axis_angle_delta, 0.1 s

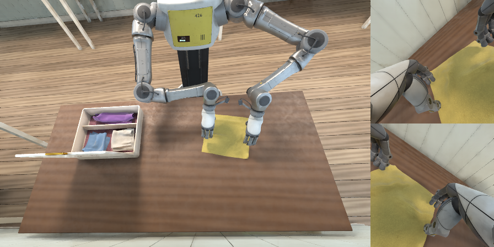R 580 75 52, 0 0 -100, 98 -20 0, 53, tips 13 16 134, 25 85 135, 6 86 135, -11 85 132. L 623 270 51, 1 0 -100, -98 20 -1, 53, tips 13 -16 134, 25 -85 135, 6 -85 135, -11 -86 131. Base. Camera 997 13 999, -44 -7 -89, 1 100 -9

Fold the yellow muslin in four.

right position: 0.1 0.0 -0.9; gripper: 5.3; thumb: 0.0 0.0 0.0; index: 0.0 -0.1 0.0; middle: 0.0 -0.1 0.0; ring: 0.0 0.0 0.0
left position: -0.1 0.0 -1.0; gripper: 5.3; thumb: 0.0 0.0 0.0; index: 0.0 0.0 0.0; middle: 0.0 0.0 0.0; ring: 0.0 0.0 0.0
base: 0.0 0.0 0.0
